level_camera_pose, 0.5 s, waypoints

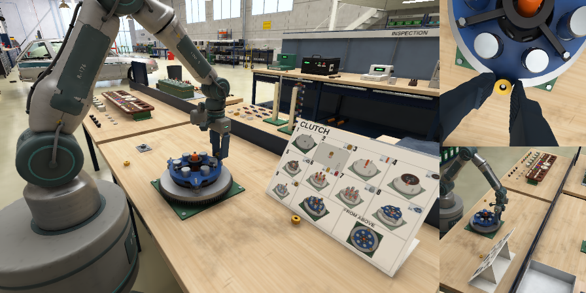R -14 393 788, 1 100 0, -60 0 80, 29. Base. Camera 494, 0 42 91, 100 1 0
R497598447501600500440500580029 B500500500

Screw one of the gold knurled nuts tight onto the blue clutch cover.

R497598445500600500441500581027 B500500501
